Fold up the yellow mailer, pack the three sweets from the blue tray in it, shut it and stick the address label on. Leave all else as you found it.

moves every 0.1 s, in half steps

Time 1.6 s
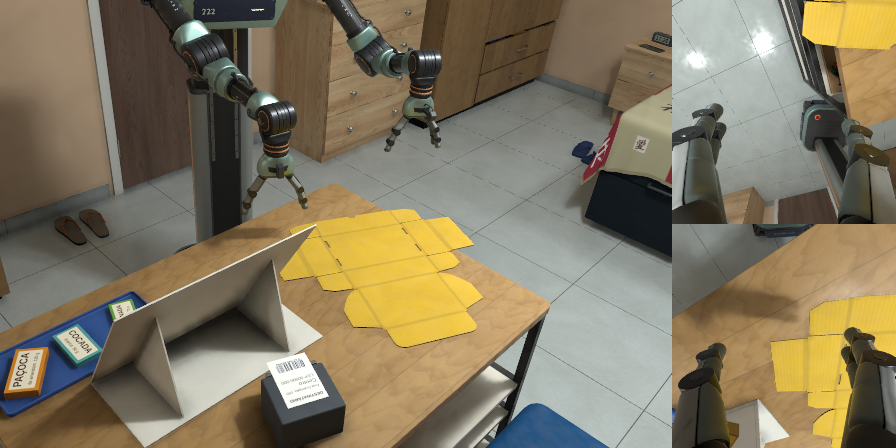C533 R477709589500600500593500536126t500425646i512574647m488574647e426640651 L567697661500600500407500464126t500575645i512426647m488426647e539660732

R497498502t500501500i500499500m500499500 L497498502t500499500i500501500m500501500
R489494493500504496500t500509500i500491500m500491500 L482498480495516496500t500491500i500509500m500509500
R477490479500512488500t500512500i500488500m500488500 L459498447486540487500t500488500i500512500m500512500
R468490468501518481500t500511500i500489500m500489500 L441498423481556483500t500489500i500511500m500511500
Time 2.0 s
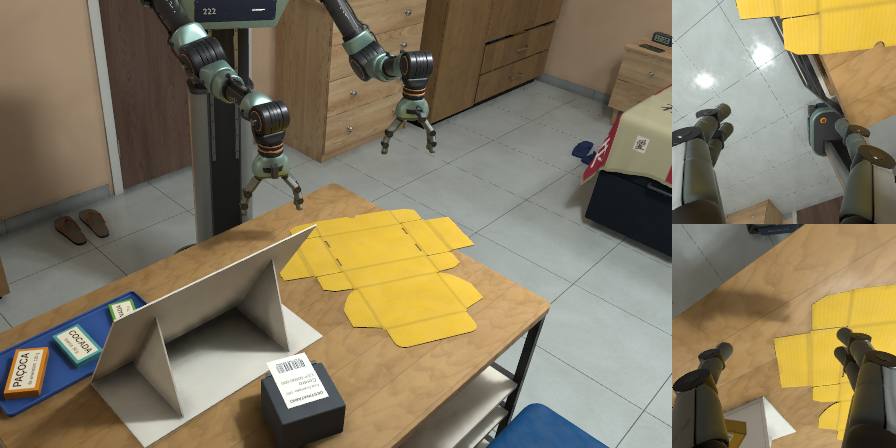C533 R474708586505600500595495530112t500435646i512564647m488564647e424642650 L562697653505600493402503483112t500565646i512436647m488436647e535663729

R464488461500520479500t500508499i500490499m500490499 L436498419480558481500t500492500i500511500m500511500
R458486455501522477500t500507500i500489500m500489500 L438498418480560481500t500493500i500511500m500511500
R456484447500526472500t500506500i500489500m500489500 L442500422480560481500t500494500i500511500m500511500
R457484448499528470500t500506500i500488500m500488500 L445500423480558481500t500494500i500511500m500511500
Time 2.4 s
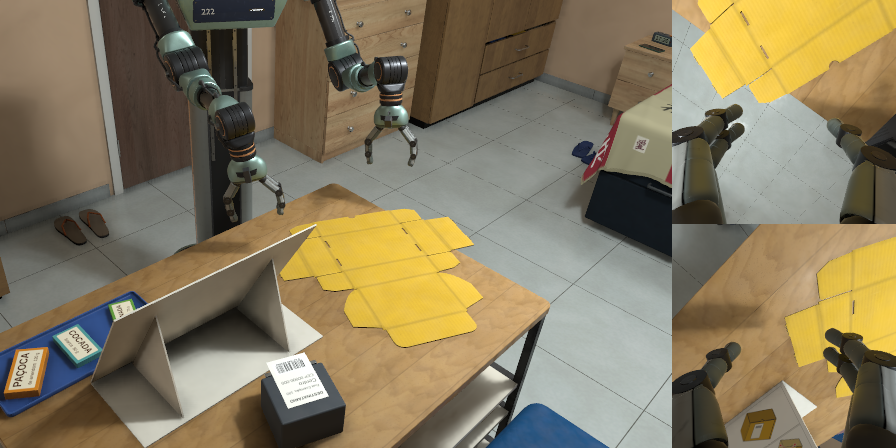C533 R467706577521598498597479515093t500442646i512553647m488553647e415647647 L550697637510597477403515521094t500558646i512447647m488447647e519670721

R458484450499526473500t500507500i500489500m500489500 L442500422479560482500t500494500i500511500m500511500
R469488465499518482500t500508500i500489500m500489500 L441500421479560482500t500493500i500511500m500511500
R484494484500508491500t500508500i500488500m500488500 L441500421480558481500t500492500i500512500m500512500
Rt500508500i500488500m500488500 L443500420480560481500t500491500i500512500m500512500
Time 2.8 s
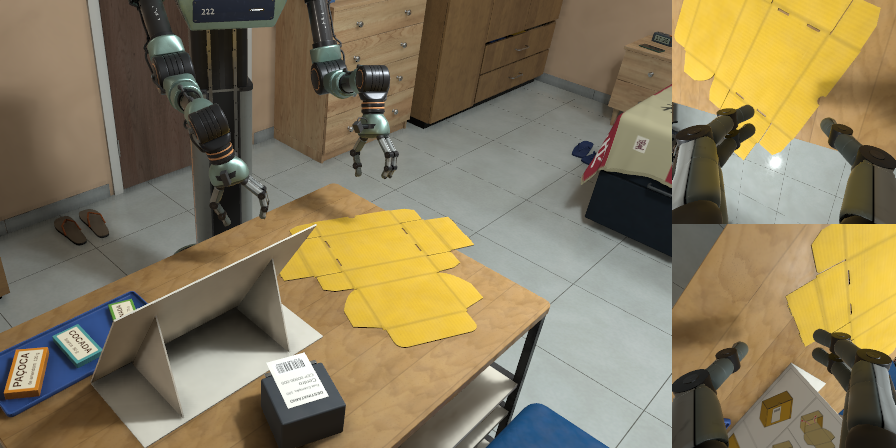C533 R461704569534594494594466502072t500451646i512540647m488540647e407650645 L538698619509591459424533556073t500550646i512460647m488460647e506672714

R497498499499502498500t500509500i500488500m500488500 L444500421479562482500t500491500i500512500m500512500
R489494488501508493500t500509500i500488500m500488500 L445500423479560482500t500491500i500512500m500512500
R473490469500516484500t500510500i500488500m500488500 L445500423479558482500t500491500i500512500m500512500
R460486454500522475500t500512500i500494500m500494500 L444500421479560482500t500489500i500506500m500506500
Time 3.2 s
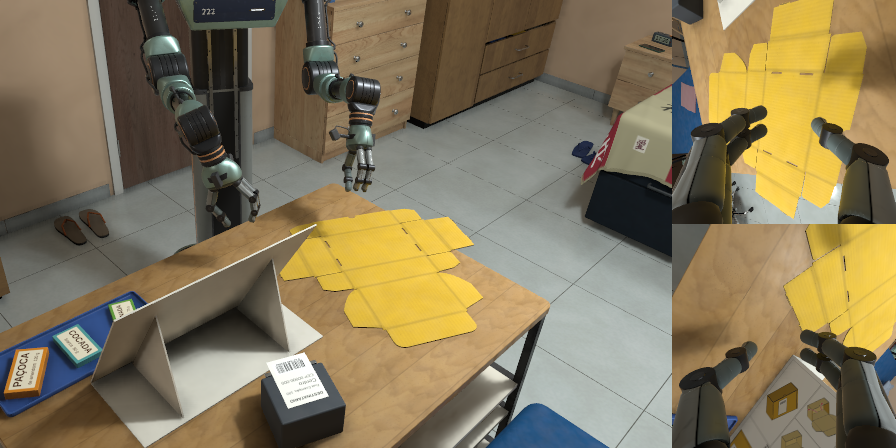C533 R459703565539592492592460496048t500461646i512526647m488526647e404650643 L526698601498583444461551577049t500539646i512474647m488474647e499670706

R453484446499528470500t500512500i500495500m500495500 L443500420479560482500t500488500i500505500m500505500
R456484447500528472500t500513500 L445500419480560481500t500487500
R464486456501524477500t500504499i500495499m500495499 L446500420481560483500t500496499i500505499m500505499
R470488464500520479500t500513495i500488496m500488496 L450500425481558483500t500486495i500512496m500512496
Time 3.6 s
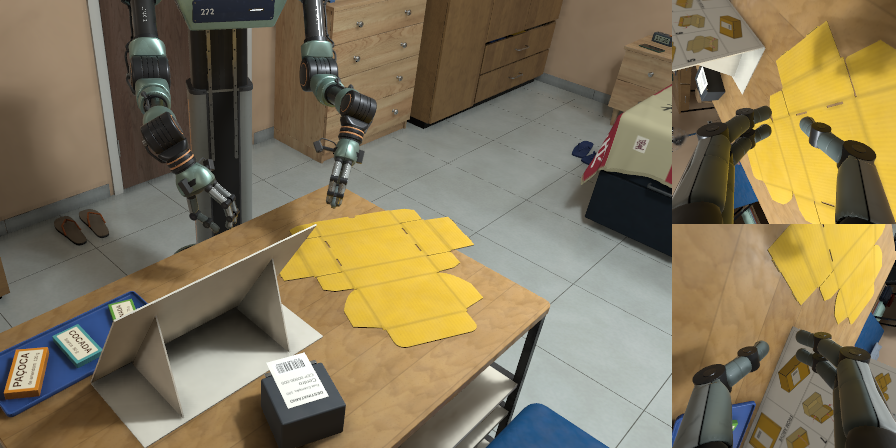C533 R449700552555581482578442478028t500475645i512520646m488520646e394651640 L511699581479574437509566575030t500526646i512480647m488480647e498664695

R474490471499516482500t500505499i500497499m500497499 L453500430482554485500t500495499i500503499m500503499
R479490480499512487500t500502501i500503501m500503501 L460498442484544488500t500488497i500506498m500506498
R491494492499506494500 L479498471490524494500t500504502i500495502m500495502
R497496499 Lt500503502i500495502m500495502
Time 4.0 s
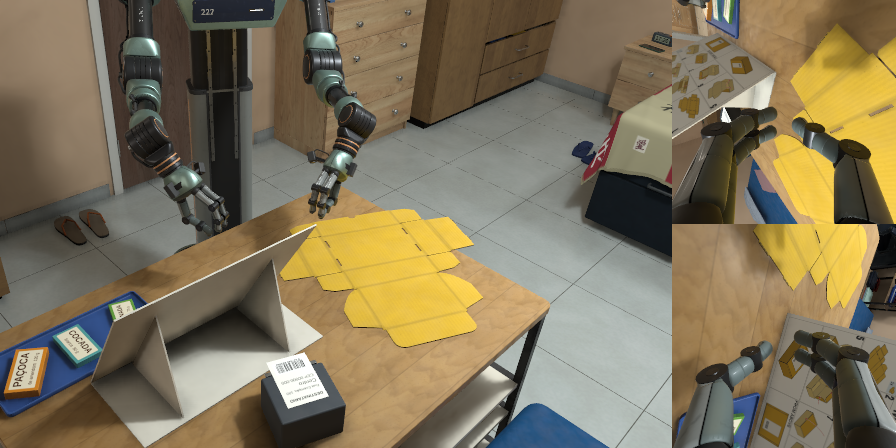C533 R446699548560577477572436473024t500478645i512520647m488520647e389650639 L504699570467571437532571563019t500519644i512483645m488483645e500654684

hold
hold
hold
Li500499500m500499500
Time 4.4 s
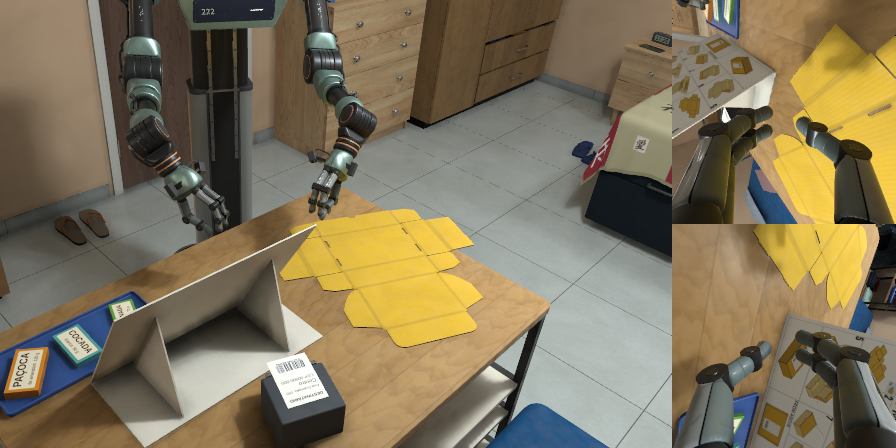C533 R446699548560577477572436473026t500478646i512521647m488521647e389650639 L505699571467570437532571563025t500522646i512480647m488480647e501654684

R500496504 L500496504
R501496506
hold
L500496504
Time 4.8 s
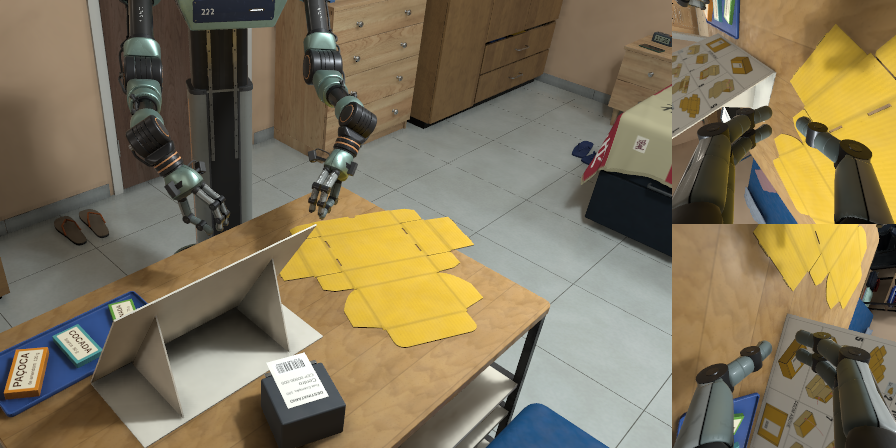C533 R446698548560577477572436473026t500478646i512521647m488521647e389651639 L505699571467570437532571563026t500522646i512479647m488479647e501654685

hold
hold
B503505500
B508515500
L504498502500500500500 B514527501
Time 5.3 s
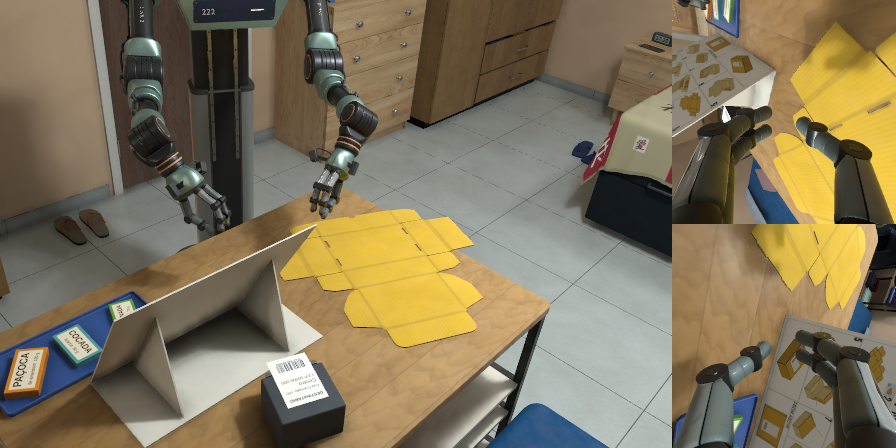C533 R448698548560576477571435473026t500478646i512521647m488521647e392651638 L506698571468571437532571563026t500522646i512479647m488479647e504654684

B520539502
B524547502
B527553501
B529556501
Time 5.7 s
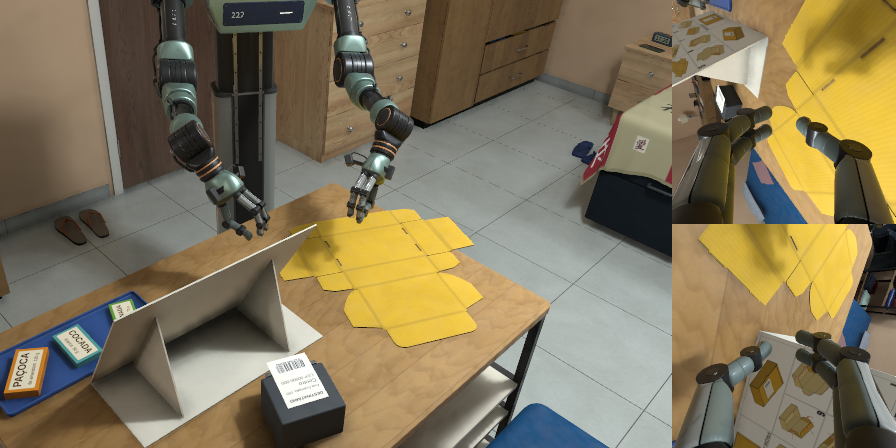C533 R472699546560577477572436473026t500478646i512521647m488521647e415650636 L531699568468571437532571563026t500522646i512479647m488479647e526654682

R496496505 B528553502
B525548502
B521541501
B516532501
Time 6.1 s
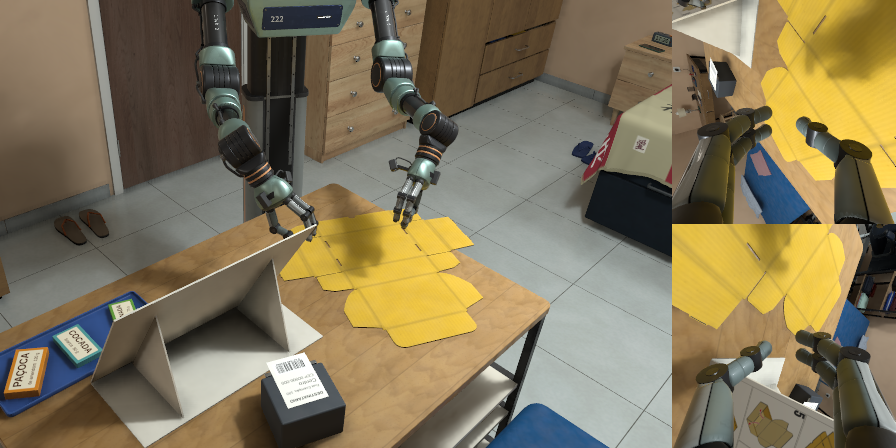C533 R497699543560577477572436473026t500478646i512521647m488521647e438651633 L555699566468570437531571563026t500522646i512479647m488479647e549654680

B511521501
hold
hold
hold
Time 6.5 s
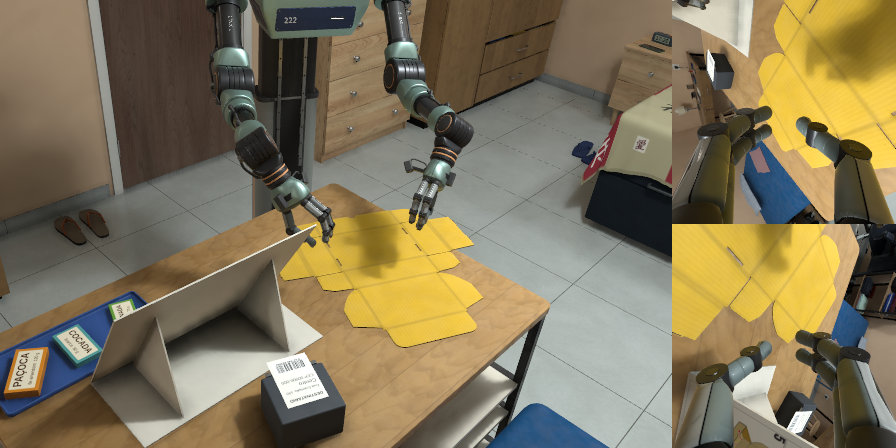C533 R504698543560577478572436474026t500478646i512521647m488521647e445651633 L562699566468570437531571563026t500522646i512479647m488479647e555654680

hold
hold
hold
hold
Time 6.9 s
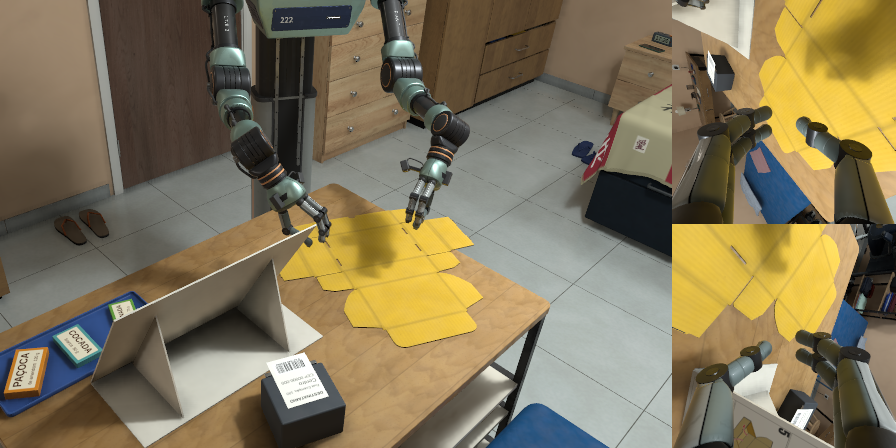C533 R503698543560577478572436474026t500478646i512521647m488521647e445651633 L561699566468571437531571563026t500522646i512479647m488479647e555654679

hold
hold
hold
R499498503 L499498503
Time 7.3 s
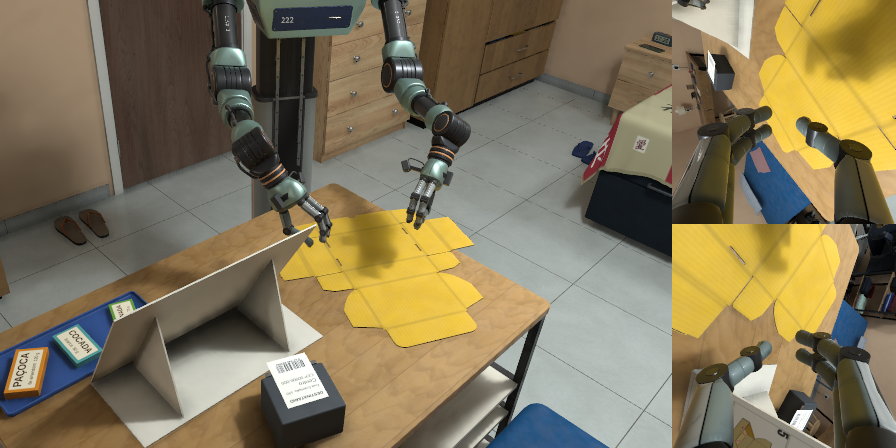C533 R503698543560577478572436474026t500478646i512521647m488521647e445651633 L561699566468571437531571563026t500522646i512479647m488479647e555654679

R502508503e504504495 L502508503e502504496
R502522503e502520496 L502522503e502520496
R500538504e502532496 L499540503e502534496
R499546503e502536496 L498548501e504536495
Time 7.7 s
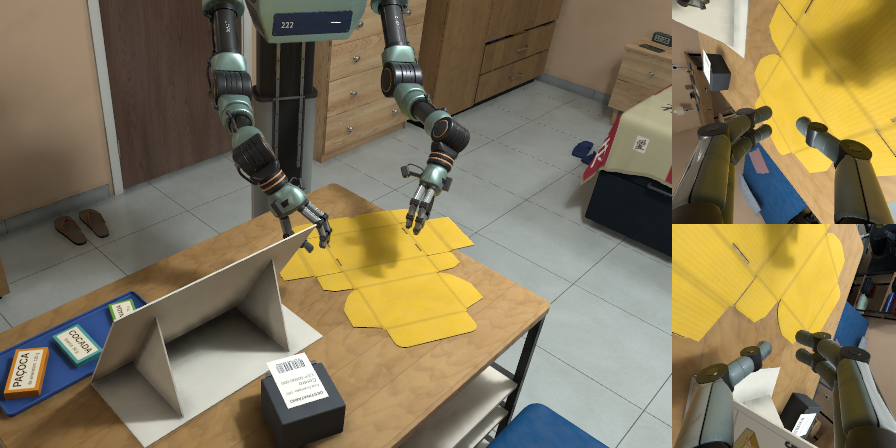C533 R503704543560577478572436474026t500478646i512521647m488521647e445655633 L561704566468571437531571563026t500522646i512479647m488479647e555659679

R499548503e504536495 L499548503e504536495
R499542503e502534496 L499540503e502536496
R499534503e502534496 L500534504e502536496
R499524503e502536496 L499524503e502536496
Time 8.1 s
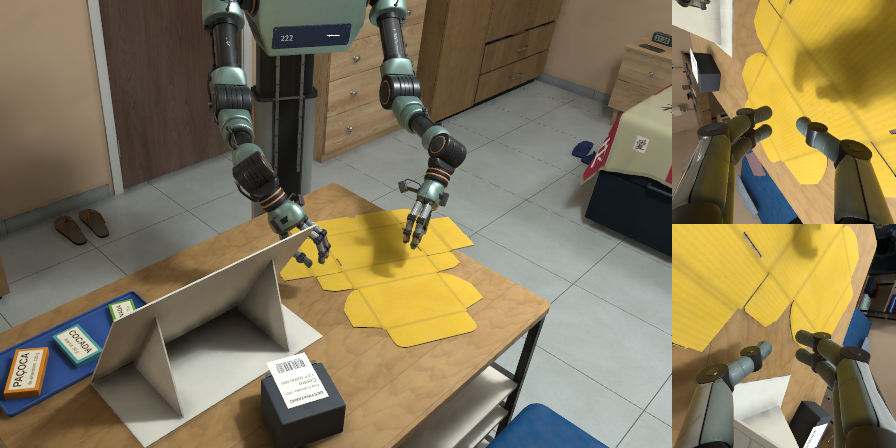C533 R503714543560577478572436474026t500478646i512521647m488521647e445664633 L561714566468571437531571563026t500522646i512479647m488479647e555668679

Re502520496 Le502522496
L499498503
hold
hold
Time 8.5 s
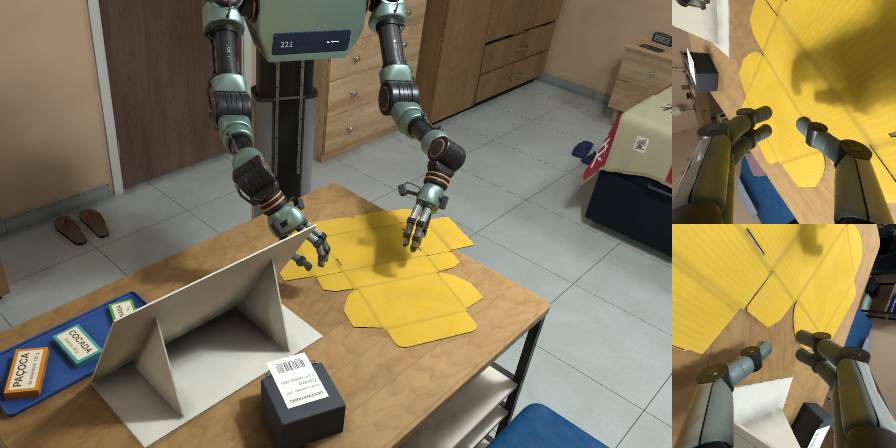C533 R503715542560577478572436474026t500478646i512521647m488521647e445668633 L561715566468571437531571563026t500522646i512479647m488479647e555671679

hold
R502520503 L502520503
R506540503 L504542502
R509548504 L506550503
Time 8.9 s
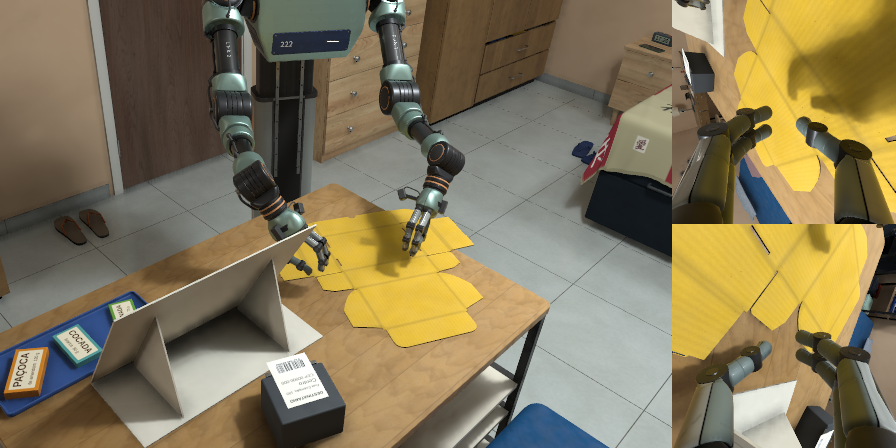C533 R503720543560577478572436473026t500478646i512521647m488521647e445667632 L561720566468571437531571563026t500522646i512479647m488479647e556670679

R507546505 L506548503
R506534506 L502544503
R504518507 L499536503
R508506507 L498528505
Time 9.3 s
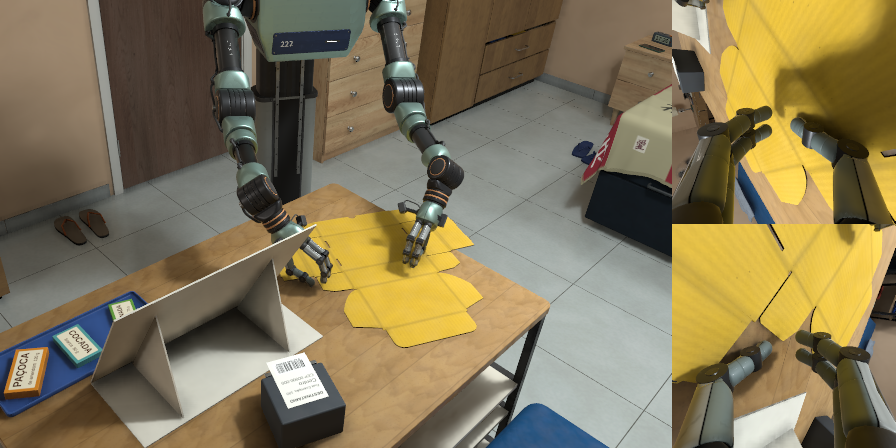C533 R505727543560577478572436474025t500478646i512521647m488521647e447665631 L562728566468570436531571563020t500516643i512479647m488479647e558667677

R517504506 Lt500510504
R523504508 Lt500514505
R523502508 Lt500516505
Rt500498500 Lt500519506
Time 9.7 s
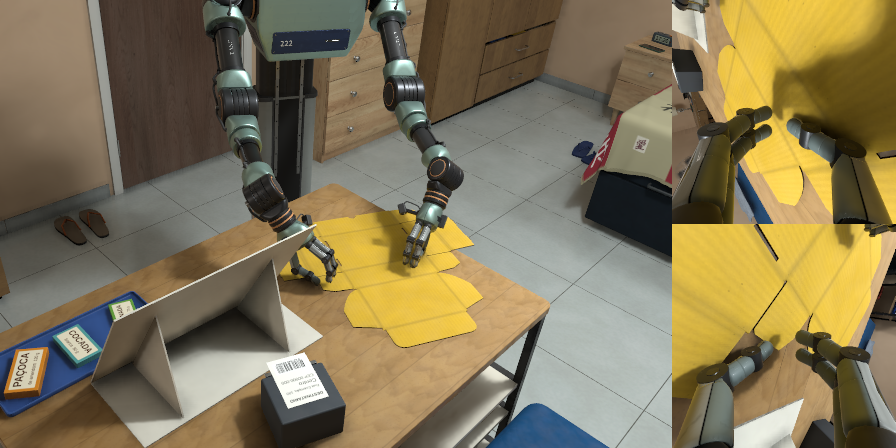C533 R508727545560577477572436474025t500479645i512521647m488521647e449665632 L562729566469570436531571563016t500512642i512479647m488479647e558667676

R509502504 L495516503t500521506
Lt500522506
Lt500524506
R507502505t500499501 Lt500525507
